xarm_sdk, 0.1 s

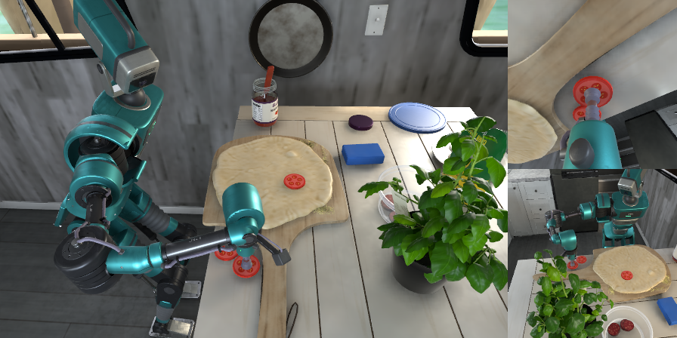R 416 -385 20, 0 0 -100, -38 -93 0, 0. Camera 482 -824 663, -7 76 -64, 100 7 -3
arm.set_servo_cartesian([415.7, -384.7, 19.8, 180.0, 0.0, -22.0])
arm.set_gripper_position(0)

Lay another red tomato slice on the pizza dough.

arm.set_servo_cartesian([415.9, -377.4, 43.9, 180.0, 0.0, -22.1])
